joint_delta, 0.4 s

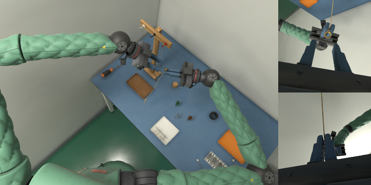R joints -14 79 29 122 162 -51 109, 579 -391 511, 24 97 -1, -97 24 -9, 4. L joints 128 11 -104 100 -23 33 -41, 581 -341 577, -17 -77 -62, 97 -22 1, 36. Torso joints 707. Camera 136 -217 1338, 38 -4 -92, -7 -100 1

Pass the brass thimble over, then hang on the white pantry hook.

R560470454495504496556496 L494491500488502494501500
